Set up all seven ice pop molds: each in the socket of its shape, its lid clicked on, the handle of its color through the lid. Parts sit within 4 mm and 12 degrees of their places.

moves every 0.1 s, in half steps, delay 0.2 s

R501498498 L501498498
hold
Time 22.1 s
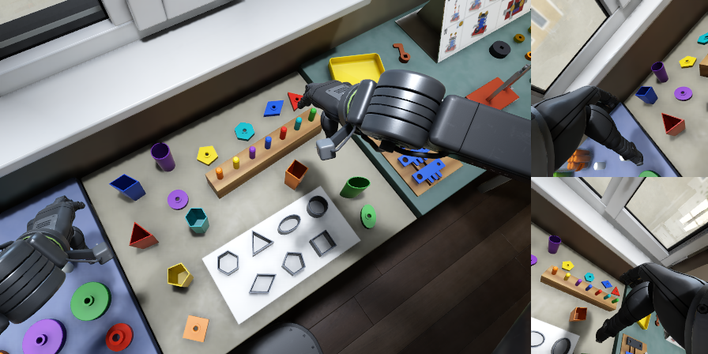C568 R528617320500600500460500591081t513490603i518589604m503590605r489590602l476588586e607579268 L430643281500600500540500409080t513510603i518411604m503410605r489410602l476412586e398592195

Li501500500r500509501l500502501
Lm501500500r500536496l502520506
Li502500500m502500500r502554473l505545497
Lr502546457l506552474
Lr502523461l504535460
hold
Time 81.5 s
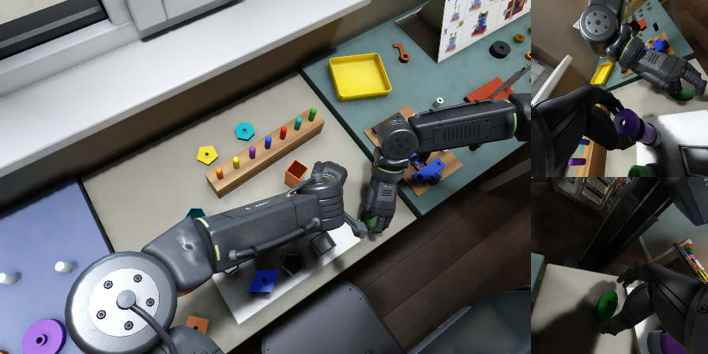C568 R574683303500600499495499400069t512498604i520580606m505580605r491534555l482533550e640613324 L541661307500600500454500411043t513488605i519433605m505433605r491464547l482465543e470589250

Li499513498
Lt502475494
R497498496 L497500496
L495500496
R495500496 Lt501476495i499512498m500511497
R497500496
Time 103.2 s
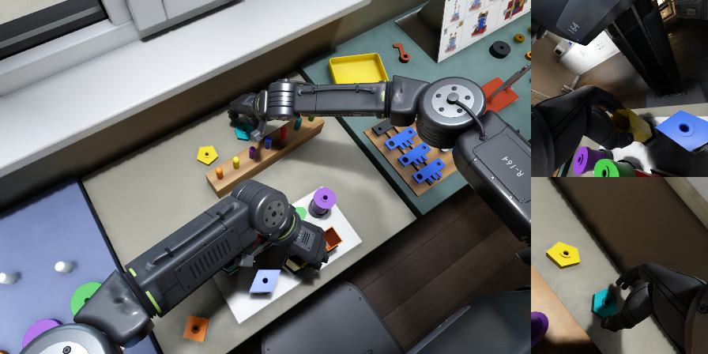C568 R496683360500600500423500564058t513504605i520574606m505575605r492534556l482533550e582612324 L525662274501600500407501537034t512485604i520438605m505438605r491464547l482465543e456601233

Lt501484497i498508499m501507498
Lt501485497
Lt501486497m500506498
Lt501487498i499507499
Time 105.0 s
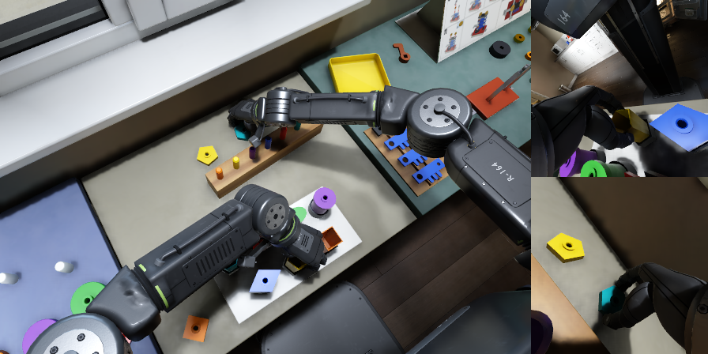C568 R495690360500600500423500564049t513509605i519571606m505570605r492534555l482533550e579618322 L526669274499600498407500537034t512485604i520438605m505438605r491464547l482465543e457604235

Rt502524495i499490499m500490498r500501498l500500499 L501502498t501485497m500507498
Rt503538487i499483497m500484495r500500497l500500498 Lt501486497i498508498
Rt504541484i498479495m499480493
Rt504541484i498477495m499478493r500500498l501500498 Lt501484497
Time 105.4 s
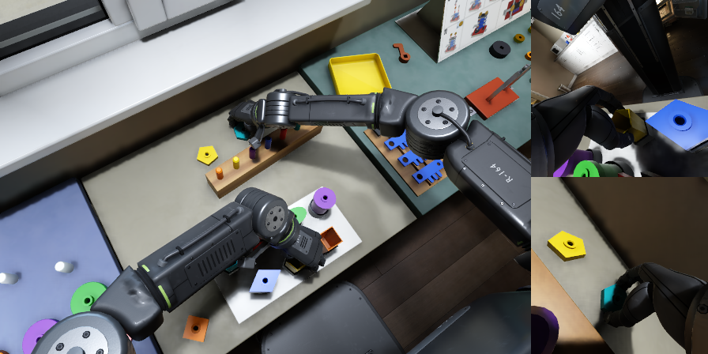C568 R496691360500600500423500564043t513513604i520568606m505568605r492534555l482533549e579618321 L526672274499600498407500537034t512485604i520438605m505438605r491464547l482465543e457606235

Rt504539485i498478495r500500498l501500498 Lt502482496i499509498m500508498
Rt503535487i499480496m500481494r500500498 Lt502480495i499510498m500509497
Rt502528492i499485497m500485496r500500498l500500498 Lt501490498i499505499m500505499
Rt501521495i499488498m500488497r500500498l500500498 Lt500501500i499500500m501500500
Rt501517497i499491499m500490498r500500498 Li499499500m500499500
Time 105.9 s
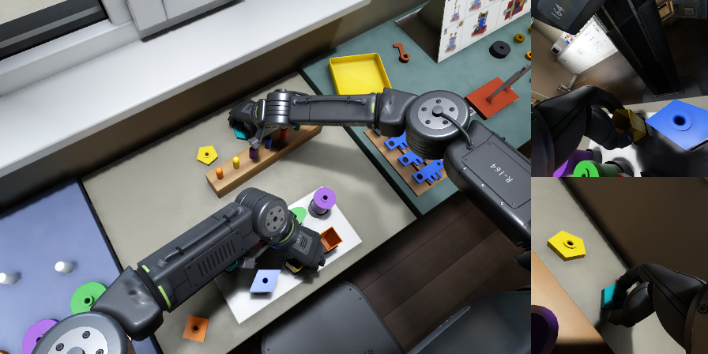C568 R496691360500600500423500564042t513514604i520568605m505568605r492533551l483533546e579618321 L526672274499600498407500537034t512485604i520438605m505438605r491464547l482465543e457606235

Rt500515498i500492500m500492499r500500498l500501498 Lt500502500i500498500m500498500
Rt500514498i500493500m500493499r500501498 Lt500502500i500498500m500498500
Rt501518497i500492499m500491498 Lt500503500i500497500m500497500
Rt502525494i499488498m500488497l500501499 Lt500506500i500493500m500492500r500500502l500500502
Rt503532491i499484497m500484496r499501499 Lt500504500m500493500r500501503l500501503
Rt503534489i499483497m500483495 Li500496500m500496500r500502506l501503504
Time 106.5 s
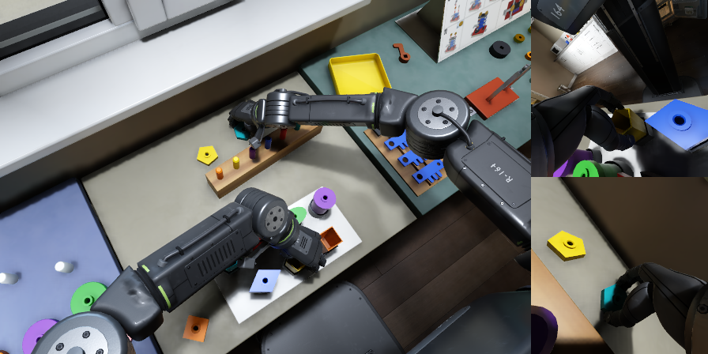C568 R496691360500600500423500564043t513512605i520568605m505568605r492534548l482534544e579618321 L526672274499600498407500537042t512489604i520434605m505434605r491464547l482465543e457606235

Rt503535489 Lm500499500l501502504
R501490498t503533490r500501499 Lr500500503l500500503
R501474498t502531491i498484497m499484496 Lr500500503l500500502
R502446496t502528493i498486498m499486497 L500500500r500500502
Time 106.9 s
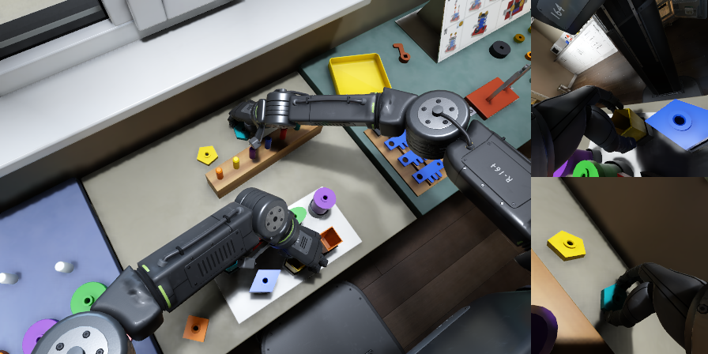C568 R496691360500600500423500564042t513513604i520567605m506567605r491535547l482535543e579618321 L526672274499600498407500537050t512492604i520429605m505429605r491466553l482467547e457606235

R503412495500498500500t502524494i499488498m499488497r500501500e519448516 Ll500500501
R501386480500496500500t502521496i499490499m500489498e524430519 L501492498r500500501l500500501
R501374462500492500500t501520496m500490498e524420519 L501476498
R496384431500484500500t501519496i499491499 L494450495t501502500i500498500m500498500
